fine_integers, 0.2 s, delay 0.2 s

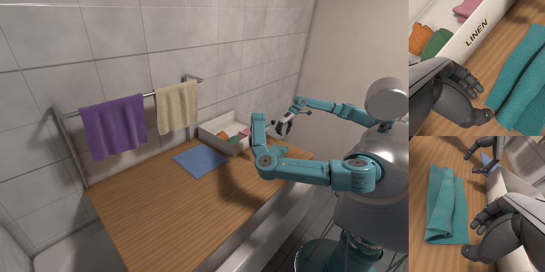R 584 -126 102, -9 2 -100, 40 92 -2, 30, tips 15 24 124, 21 69 125, 4 69 125. L 581 128 85, -44 -8 -89, -88 23 41, 31, tips 15 -24 124, 21 -70 125, 4 -69 125. Base. Camera 24 974 762, 67 -53 -51, -63 -78 -1
58432,-12631,10212,-6234,-29863,-5,3031,1507,2391,12427,2120,6949,12520,411,6893,12521,58139,12756,8549,17001,-21192,-3034,3052,1489,-2397,12431,2149,-6969,12530,395,-6929,12504,0,0,0

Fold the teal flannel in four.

58437,-12595,10216,-6236,-29865,5,3025,1516,2430,12456,2128,6988,12525,409,6887,12525,57652,14252,9375,15296,-24047,-1869,3097,1496,-2417,12425,2153,-6975,12529,404,-6928,12487,3,1,0
